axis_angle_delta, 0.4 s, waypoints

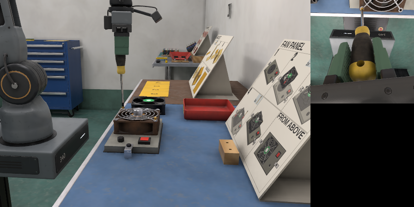R 335 56 231, -1 -1 -100, 23 -97 0, 31. Base. Camera 503 -768 288, -8 97 -25, 100 9 1

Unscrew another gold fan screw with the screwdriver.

position: 0.2 0.0 -0.3; rotation: 0.01 0.02 1.00 25.0; gripper: 2.2
base: 0.0 0.0 0.0
